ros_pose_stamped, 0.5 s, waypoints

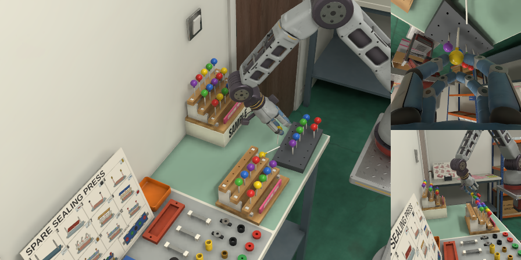R 624 123 154, -44 -40 -80, 71 -71 -4, 21, tips 18 -17 147, 18 20 147, -18 6 146, -18 -6 146. Base. Camera 158 1352 1350, 41 -61 -68, -86 -51 -7
pose: {position: {x: 0.6239, y: 0.1231, z: 0.1537}, orientation: {x: 0.875, y: 0.368, z: -0.296, w: 0.102}}
gripper: {position: 0.0210}
thumb: {thumb_x: 0.0183, thumb_y: -0.0172, thumb_z: 0.1468}
index: {index_x: 0.0184, index_y: 0.0198, index_z: 0.1466}
middle: {middle_x: -0.0184, middle_y: 0.0062, middle_z: 0.1460}
ring: {ring_x: -0.0184, ring_y: -0.0059, ring_z: 0.1461}
base: {forward: 0.0000, left: 0.0000, turn_left: 0.000}

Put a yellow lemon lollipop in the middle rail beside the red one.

pose: {position: {x: 0.6352, y: 0.2257, z: 0.1841}, orientation: {x: 0.836, y: 0.453, z: -0.291, w: 0.110}}
gripper: {position: 0.0060}
thumb: {thumb_x: 0.0183, thumb_y: -0.0112, thumb_z: 0.1440}
index: {index_x: 0.0184, index_y: 0.0109, index_z: 0.1436}
middle: {middle_x: -0.0184, middle_y: -0.0007, middle_z: 0.1424}
ring: {ring_x: -0.0184, ring_y: 0.0000, ring_z: 0.1433}
base: {forward: -0.0001, left: 0.0003, turn_left: 0.000}
